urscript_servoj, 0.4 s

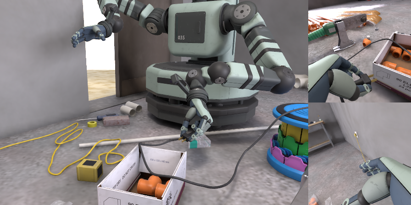R joints 143 54 30 138 16 51 32, 519 -173 372, 62 69 -38, 73 -68 -3, 81, tips 13 -10 103, 18 89 104, 3 90 105, -11 90 102. L joints 26 39 141 111 46 89 -5, 522 235 114, 60 -22 -77, -25 -97 8, 9, tips 12 -24 104, 13 -54 105, 5 -38 53, -9 -36 47. Torso joints 19. Camera 1105 563 382, -77 -59 -25, -61 79 1
servoj([2.4985, 0.9342, 0.5171, 2.4050, 0.2879, 0.8869, 0.5502]) # right
rq_move(0) # right
set_thumb([0.013, -0.010, 0.103]) # right
set_index([0.018, 0.089, 0.104]) # right
set_middle([0.003, 0.090, 0.105]) # right
set_ring([-0.011, 0.090, 0.102]) # right
servoj([0.4458, 0.6845, 2.4645, 1.9375, 0.7953, 1.5605, -0.0872]) # left
rq_move(226) # left
set_thumb([0.012, -0.024, 0.104]) # left
set_index([0.013, -0.054, 0.105]) # left
set_middle([0.005, -0.038, 0.053]) # left
set_ring([-0.009, -0.036, 0.047]) # left
set_torso([0.019])

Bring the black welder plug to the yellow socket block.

servoj([2.4976, 0.9351, 0.5170, 2.4053, 0.2862, 0.8880, 0.5482]) # right
servoj([0.5364, 0.4364, 2.2867, 1.7980, 0.4753, 1.9195, -0.0826]) # left
rq_move(255) # left
set_thumb([0.016, -0.054, 0.091]) # left
set_index([0.019, -0.025, 0.091]) # left
set_middle([0.005, -0.037, 0.053]) # left
